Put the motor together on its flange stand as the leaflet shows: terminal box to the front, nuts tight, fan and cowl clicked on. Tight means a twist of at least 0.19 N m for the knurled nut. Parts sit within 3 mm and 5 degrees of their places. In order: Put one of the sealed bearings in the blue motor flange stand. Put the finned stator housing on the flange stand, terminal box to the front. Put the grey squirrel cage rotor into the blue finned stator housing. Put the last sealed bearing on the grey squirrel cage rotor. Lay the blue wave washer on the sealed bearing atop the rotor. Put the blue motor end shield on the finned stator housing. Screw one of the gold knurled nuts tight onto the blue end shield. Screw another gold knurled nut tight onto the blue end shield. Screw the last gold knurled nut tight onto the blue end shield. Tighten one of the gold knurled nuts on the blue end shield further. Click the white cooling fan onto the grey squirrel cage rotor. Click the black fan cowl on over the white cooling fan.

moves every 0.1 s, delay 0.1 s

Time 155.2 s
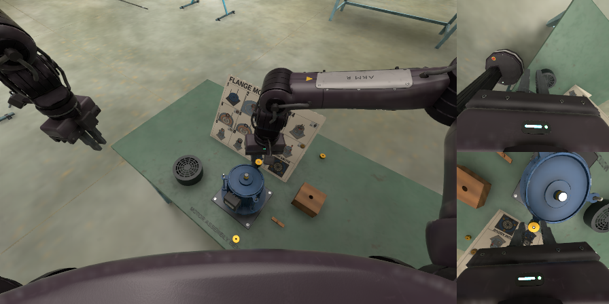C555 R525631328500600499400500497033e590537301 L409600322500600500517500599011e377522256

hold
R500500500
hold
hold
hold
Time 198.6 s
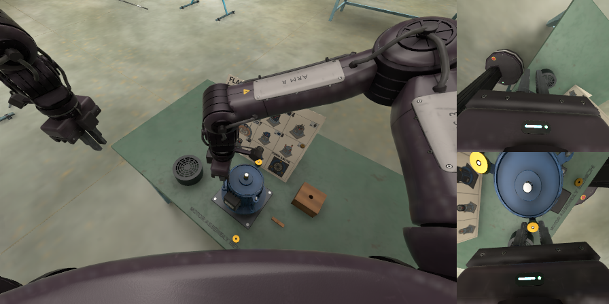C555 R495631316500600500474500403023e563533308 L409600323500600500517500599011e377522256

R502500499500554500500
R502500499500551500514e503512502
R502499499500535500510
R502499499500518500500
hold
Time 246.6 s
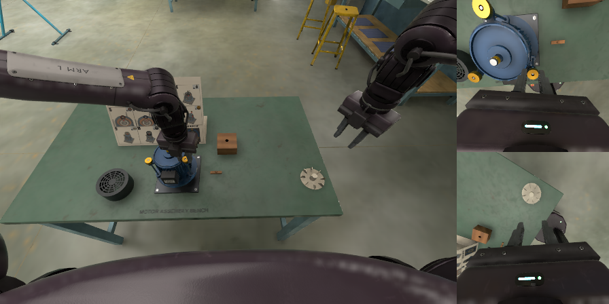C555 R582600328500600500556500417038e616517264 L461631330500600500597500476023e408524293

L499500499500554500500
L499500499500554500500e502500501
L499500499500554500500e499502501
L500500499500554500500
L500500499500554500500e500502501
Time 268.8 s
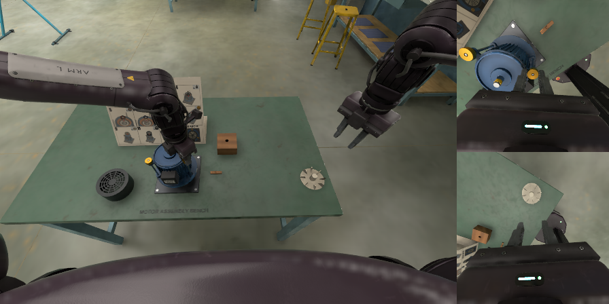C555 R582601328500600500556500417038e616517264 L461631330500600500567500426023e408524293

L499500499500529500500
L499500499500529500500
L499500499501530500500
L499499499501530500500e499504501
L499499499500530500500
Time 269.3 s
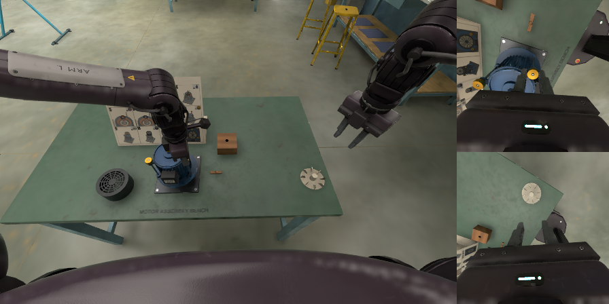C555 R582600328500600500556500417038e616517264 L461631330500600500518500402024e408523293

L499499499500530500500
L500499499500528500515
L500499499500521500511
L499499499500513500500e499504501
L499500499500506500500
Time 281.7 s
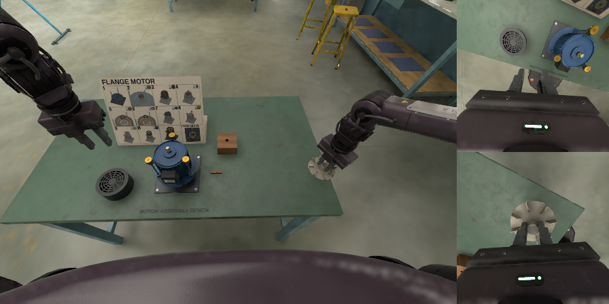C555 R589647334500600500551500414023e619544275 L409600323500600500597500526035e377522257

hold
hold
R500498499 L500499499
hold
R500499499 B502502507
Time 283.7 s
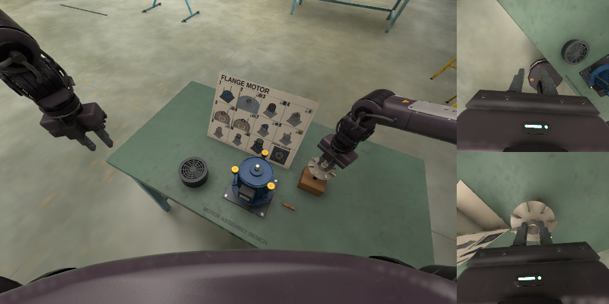C555 R589647333500600500551500414023e620544274 L409601323501600500597499526035e378522257

hold
hold
hold
hold
hold
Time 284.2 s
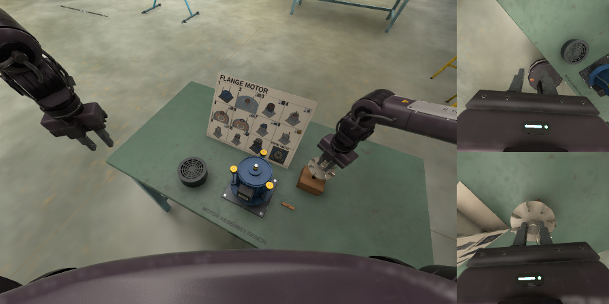C555 R589647334500600500551500414023e619544275 L409601323500600500597500526035e377522258

hold
hold
R495495498500501500500
R488489497500503500500
R478479496500505500500
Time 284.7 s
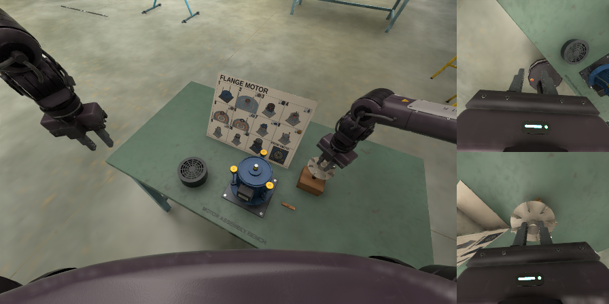C555 R587646334500600500550500413023e619544275 L409601323500600500597500526035e377522258

R470471494500507500500
R464467493500509500500
R462466493500509500500e491487512
R461466493500509500500e485477516
R461468492499510500500e482472517
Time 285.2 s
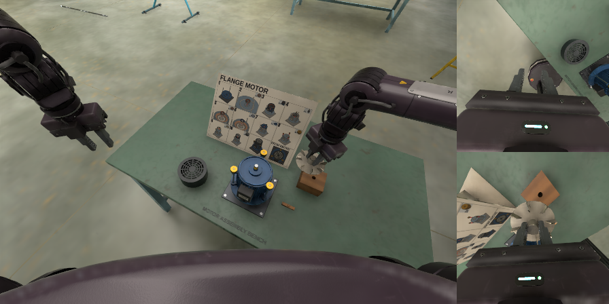C555 R569630331500600501537501407023e617540277 L409601323500600500597500526035e377522258

R457473492499510500500e480476519
R454480491500509500500e474477522
R452488491500509500500e471482524
R451494491500510501500e471491524
R450497491500510501500e467495525
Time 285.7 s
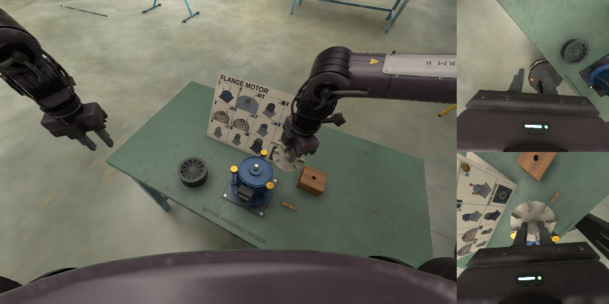C555 R545619327501600500519500402023e605527287 L409601323500600500597500526035e377522258

R452498491500509501500e462490523
R460499492500507500500e466489518
R470499494500506500500
R483501496
R494504497500501501500
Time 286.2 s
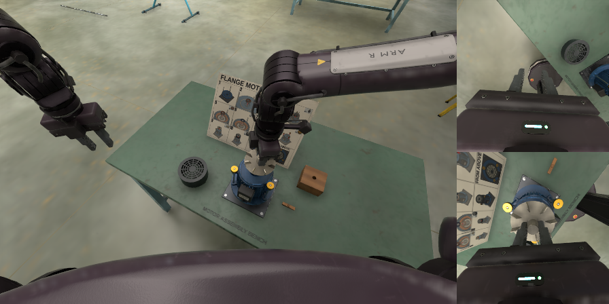C555 R523618323501600500505500400023e589522298 L409601323501600500597499526035e377522258

R500503499
R501501499
hold
hold
hold
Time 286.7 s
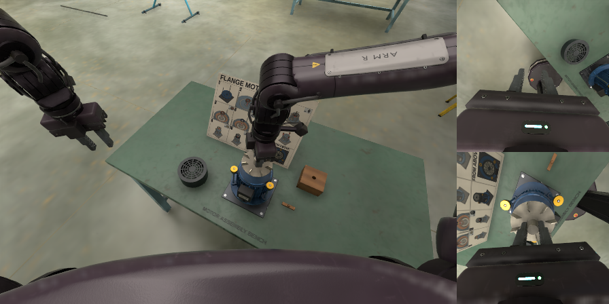C555 R522619323500600500505500400023e587523299 L409601323501600500597500525035e377522257

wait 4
R502499500
hold
hold
hold
R502503499
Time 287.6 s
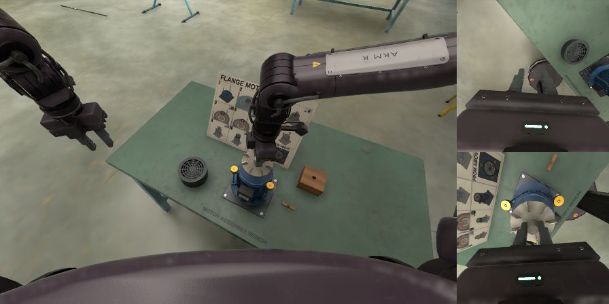C555 R522619323500600500505500400023e587523299 L409601323501600500597499526035e377522257

R503507498
R502510498
R501512499
R501512499
R501510499
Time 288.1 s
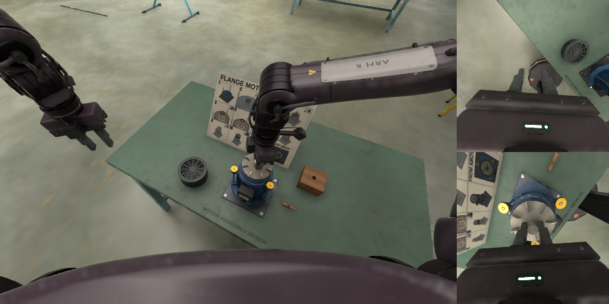C555 R523624323500600500505500400023e587526300 L409601323501600500597499526035e377522257

R502508499
R502506499
hold
hold
hold
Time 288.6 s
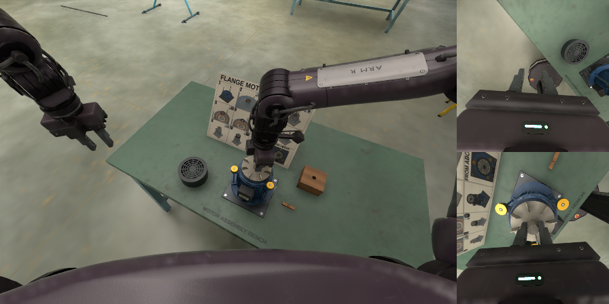C555 R523627323500600500505500400023e587528301 L409601323501600500597499526035e377522258

R502500499
R502498499
hold
hold
hold
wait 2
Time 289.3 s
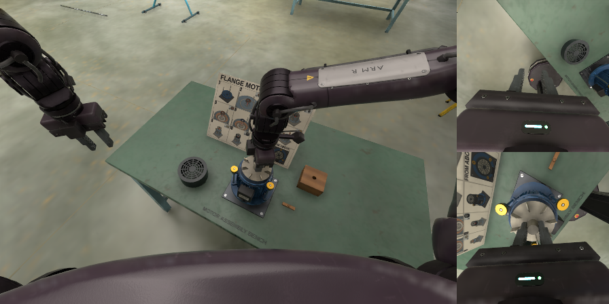C555 R523627323500600500505500400023e587528300 L409601323501600500597499526035e377522257

R501500499
R502501499500500500515
R502502499500500500511
hold
hold
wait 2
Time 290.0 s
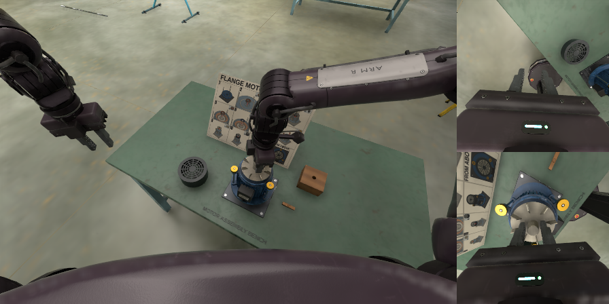C555 R523628323500600500505500400037e587528301 L409601323501600500597499526035e377522258

hold
hold
hold
R501492499 L504504500500495500525
R499484501500500500526e497489498 L508510501500490500500
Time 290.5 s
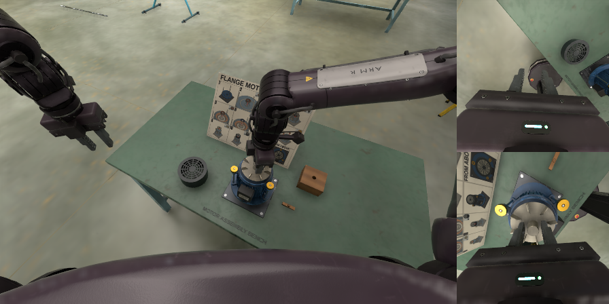C555 R523628323500600500505500400034e587528301 L409601323501600500597499526035e377522258

R488478506500499500500 L514519502500481500500
R476477513500496500500 L520527504500473500500
R465485520500494500500 L522532505500468500500
R458495524500494500500 L523534506500466500500
R455502525500494500500 L524535506500465500500e513508526
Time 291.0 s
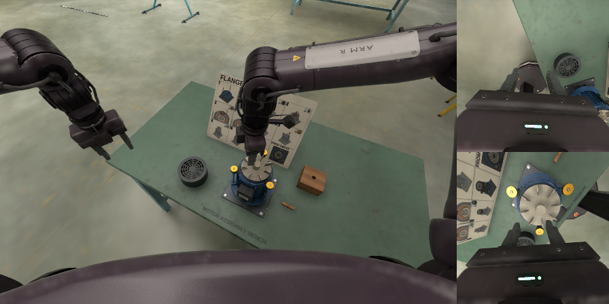C555 R513618329500600500510500400060e577523303 L417613326500600500579500562060e379525265

R457507524501493500500 L525535506500464500500e514508526
R462517521501492500500 L525534505500464500500
R467529518501492501500 L525534505501465500500
R473539515501493501500 L525534505501465500500
R480545512501494500500e464530502 L525534506500465500500
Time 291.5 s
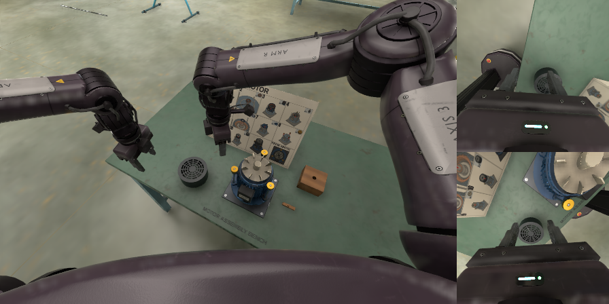C555 R490626341500600499523499403060e551529308 L430633329500600499523501597060e387532278

R487549507501495500500e470530500 L524534506500468500500
R492548502 L524532505500472500500
R492539497 L520526504501483500500
R490527495 L516518503
R492516495e488519497 L510511501
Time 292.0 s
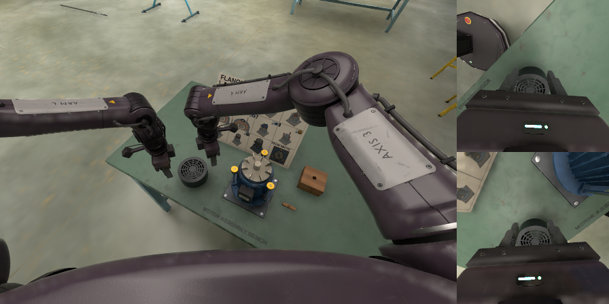C555 R482650344501600500530499405060e537545307 L442651332500600500471501596060e396543289

R496508497e494515498 L506505500
R500503498e498510499 L503502500500500500500
Re499505499
hold
hold
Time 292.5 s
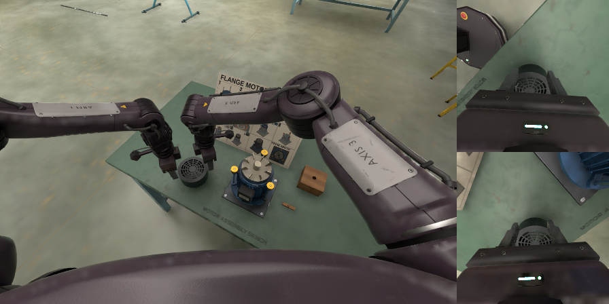C555 R479655344500600500530500405060e535550307 L445655333500600500470500595060e399545291

hold
R501502498 L499502498
R501506499 L499507498
R501513499 L499514497
R502519499e495520496 L499519497e505509505
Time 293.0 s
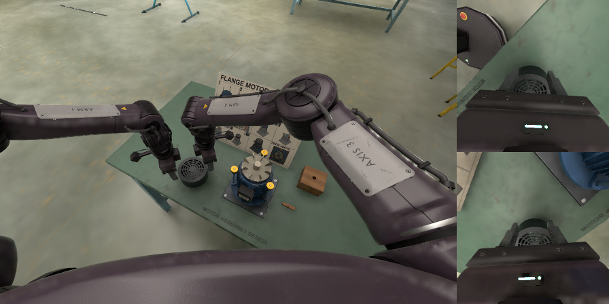C555 R479657344500600500530500405060e534551307 L445657333500600500470500595060e398546291

R502520498 L499520498e507510505
R502517499 L501517499e507511505
R500510498 L503510499e506508504
R497504497 L505504500e506505504
R494500496e491509495 L507500501e507502504
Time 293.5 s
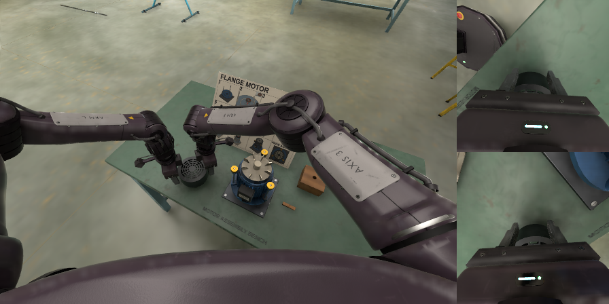C555 R479665343500600500530500405060e532558305 L445665333500600500470500596060e401550293

R493499496e490510494 L509499501
R494499497 L509499502
R496500496 L507500501
R495500496
hold
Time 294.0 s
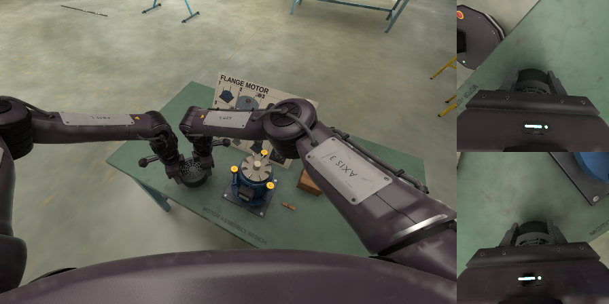C555 R477666343501600501530500404060e529562304 L447666334499600499470500596060e403551295

L507499501
hold
R495499496
R495496496 L507495501
R495490496 L507489501
R495479496 L507479502
R495470496 L507470501
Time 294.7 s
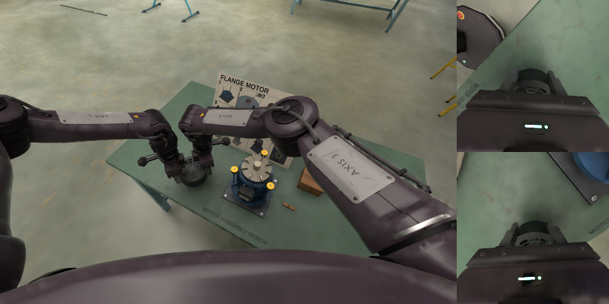C555 R477664343502600500530500405060e530561304 L447664333499600499470501596060e403550294

R496463495 L508462500
R497459495 L509458500
R500458495499500502500 L511457500e498478497
R503459494 L514457499e500479498
R506459493e513473502 L517458498e502481499
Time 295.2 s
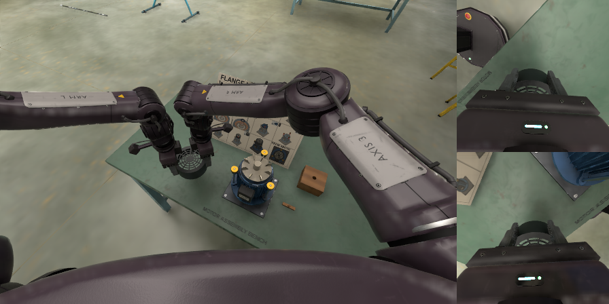C555 R478644343501600501530500405060e537549308 L448644333499600499470500595060e399541291

R508459493e512468500 L519459498e504482500
R509460493e512467498 L520459497e505482500
R509460492e512467496 L520459497e506481500
R513462491e515469495 L524461496e512476502
R518465490e519469494 L529464495e517474503
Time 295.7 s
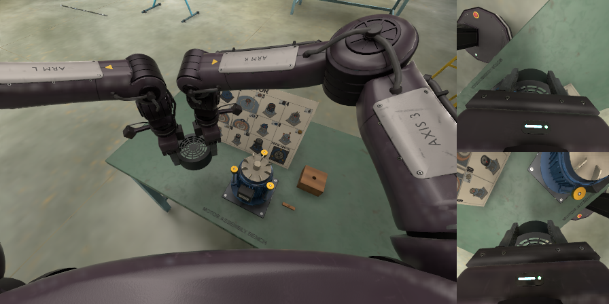C555 R485623341501600501530500404060e546532308 L455623331499600499470500595060e400530290

R524471489e524475493 L535470494e522474505
R528477488 L539476492e525478506
R532484487 L542482491e526487509
R534489486 L545487491e527494511
R535493486 L545492491e529498512
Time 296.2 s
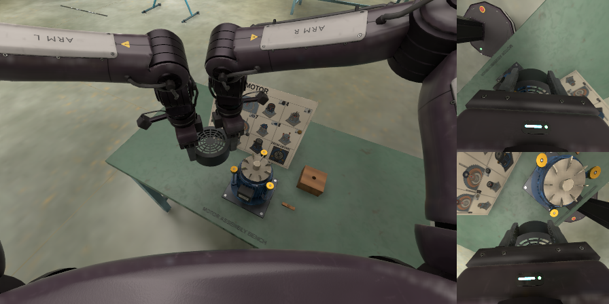C555 R502611337501600501529501404060e563520304 L472611327499600499470500595060e410519292

R535496486 L545495490e530499512
R535498486 L545496490501500498500e533497510
R535498486 L546497490e536490506
R534498486 L545497490e537493505
R532498487 L543496490e534498505
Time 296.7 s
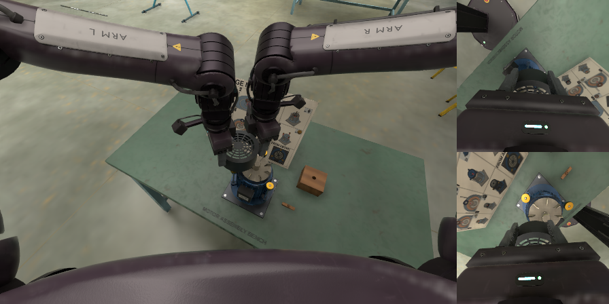C555 R523610331501600501529500404061e583518298 L493610322499600499470501595060e426516297

R527498488 L537497492
R519498490 L530497494
R509501493 L519499496
R501502495 L511500499
L507500500
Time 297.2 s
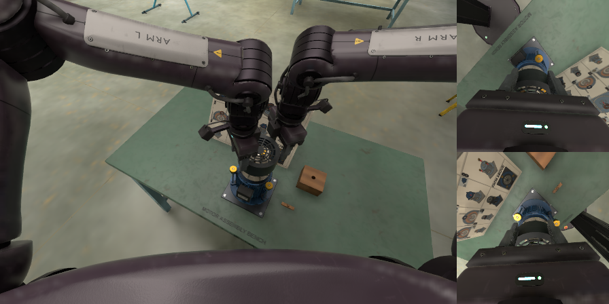C555 R536610328500600500530500404061e595519291 L506610318499600499470500595061e438516299

hold
hold
hold
hold
R494499497
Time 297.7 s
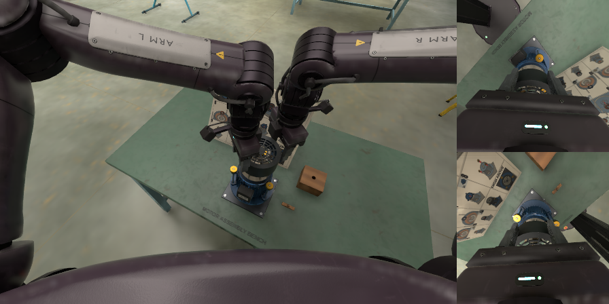C555 R537611327501600500529500404061e596519291 L507611318499600499470501595060e440516299

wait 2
R494503497 L504501500
R493508496 L504506500
R493513496 L504512500
R493517496 L504515500
R493515496 L504514500
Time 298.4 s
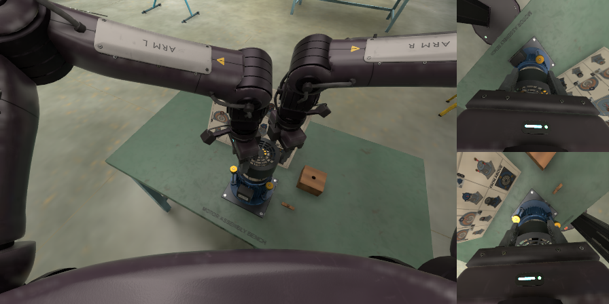C555 R536614327501600500529500404061e596521292 L507614318499600499470501595060e440518300

R494512497 L504510500
R494509497 L505508500
R494509496 L505508500
R494509497 L504508500
R494509497e493502505 L504508501
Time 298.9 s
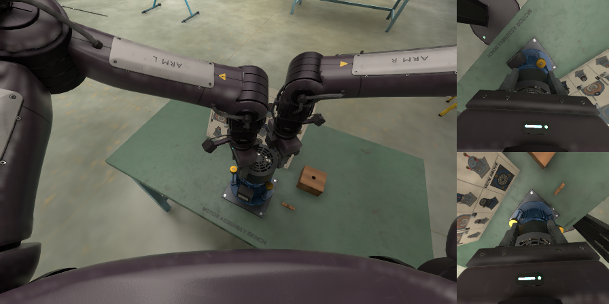C555 R536622327501600500530500404061e596525294 L506622318499600499470501595060e441522302

R494509497 L505508501
R494509497 L505507501
R494507497 L504506500
R494505497 L505504500
R494503497
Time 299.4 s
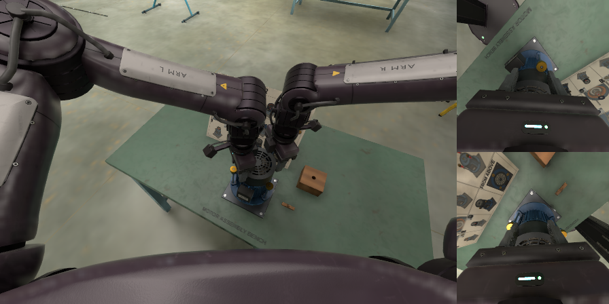C555 R536627327501600500529500404061e595526295 L506627318499600499470501596061e441526303

hold
hold
R494499497 L505497500
R494497497 L505495500e502496499
hold
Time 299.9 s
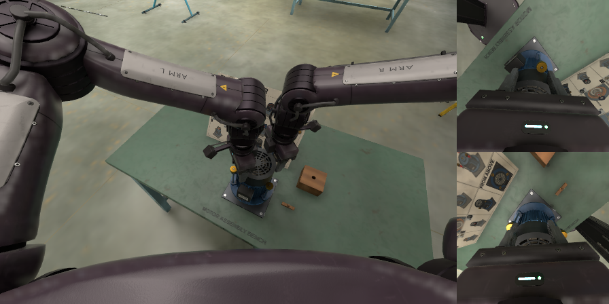C555 R536627327501600500530500404061e595526295 L507627318499600499470500595061e442526303

hold
hold
hold
hold
R494494497 L504492501
R494488497 L504486500
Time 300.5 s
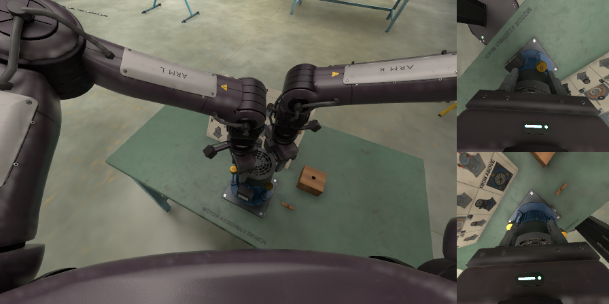C555 R536627327501600500530500404061e595526295 L506627318499600499470500595061e442525303

R494479497 L504478500
R494472497 L504471500
R494471497 L505470500
R494474497 L504473500
R494482497 L504480501
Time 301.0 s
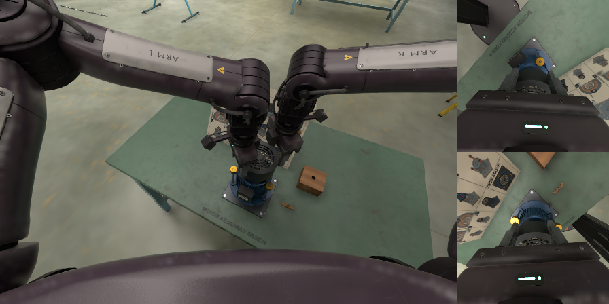C555 R536616327501600500530500404061e596522292 L506616318499600500470500595061e440520301

R494489497 L504487501
R494494497
hold
hold
hold
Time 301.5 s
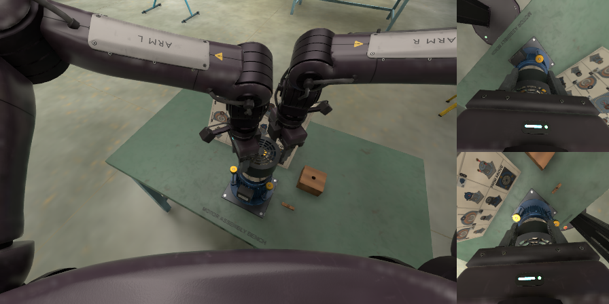C555 R536611327501600500529500404061e596520291 L506611318499600499470500596061e439517300

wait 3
R494503497 L505501500e503500500
R494508497 L505506500e504502501
R494513497 L505511500
R494516497e494505506 L504515500
R494515497 L504514500
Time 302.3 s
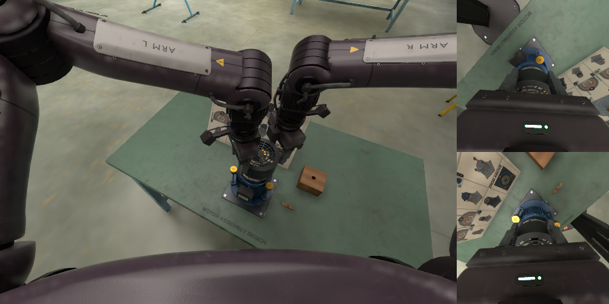C555 R536615327501600500529500404061e596522292 L506615318499600499470500595061e440518300

R494511497 L504510500
R494509497 L504508500
R494509497 L505508500
R494510497 L505508500
R494509497 L505508501
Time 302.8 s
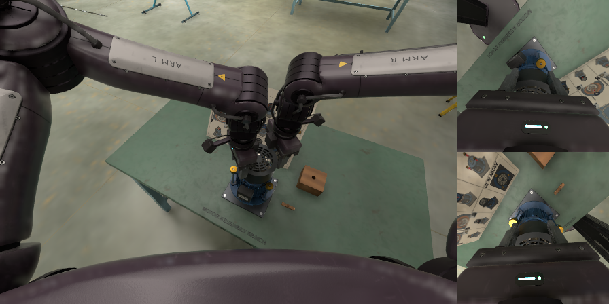C555 R536622327501600500529500404061e595524294 L506622318499600499470500595061e441522302

R494509497 L505507501
R494508497 L504507500
R494507497 L504506500
R494505497 L504504500
R494503497 L504501500
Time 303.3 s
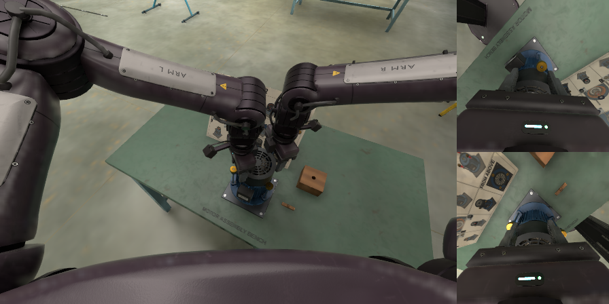C555 R536627327501600500529500404061e595527295 L506627318499600499470500595061e441525303

hold
hold
R494499497 L504497500
R494496497 L504495500
hold
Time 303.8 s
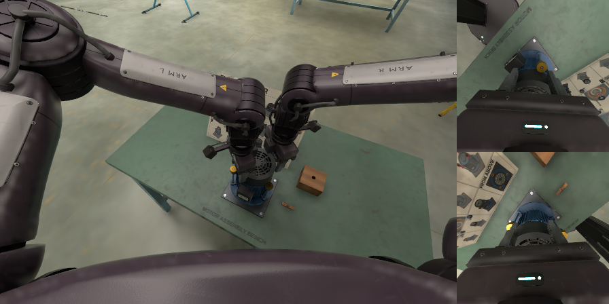C555 R536627327501600500529500404061e595527295 L506627318499600499470500595061e441526303

hold
hold
L505497500
hold
hold
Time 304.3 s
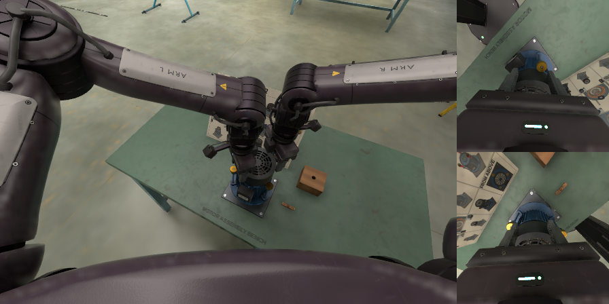C555 R536627327501600500530500404061e595527295 L506627318499600499470500595061e441525303

R494494497 L504493500
R493488496 L504487500
R493479497 L504478500e499488496
R494473497 L504471500e499484494
R494471497 L505470500e498485494
